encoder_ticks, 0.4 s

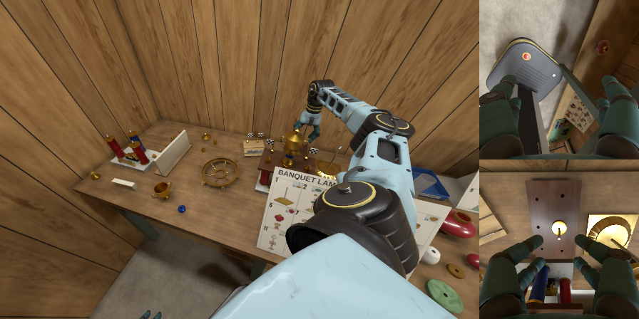R joints 47 85 -45 55 -94 90 -61, 363 -689 917, 0 1 -100, -87 -50 0, 42, tips 18 -29 131, 19 29 131, -19 29 131, -19 -29 131. L joints -42 12 0 132 -150 81 -40, 239 171 710, 11 -37 -92, 67 -65 34, 112, tips 19 66 131, 19 -66 131, -19 -66 131, -19 66 131. Torso joints 672. Base. Head -42 45. Camera 112 -57 1374, 53 -47 -71, -67 -74 0
2581,3010,1537,2671,978,3068,1350,42,18,-29,131,19,29,131,-19,29,131,-19,-29,131,1574,2181,2049,3553,342,2967,1592,112,19,66,131,19,-66,131,-19,-66,131,-19,66,131,672,0,0,2048,1571,2559

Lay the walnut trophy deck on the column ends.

2540,3009,1517,2671,1009,3012,1357,39,19,-28,131,19,28,131,-19,28,131,-19,-28,131,1574,2181,2049,3552,341,2967,1592,112,19,66,131,19,-66,131,-19,-66,131,-19,66,131,672,0,0,2048,1571,2559
